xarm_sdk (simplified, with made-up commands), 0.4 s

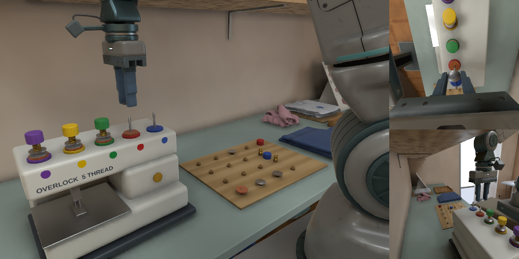R 504 145 290, 0 1 -100, 100 8 0, 29. Base. Camera -44 329 418, 79 -51 -34, -55 -83 -2
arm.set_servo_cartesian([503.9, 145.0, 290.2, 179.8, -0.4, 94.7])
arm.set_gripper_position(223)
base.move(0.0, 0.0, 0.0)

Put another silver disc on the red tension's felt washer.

arm.set_servo_cartesian([505.4, 145.4, 255.4, 179.8, -0.4, 94.7])
arm.set_gripper_position(158)
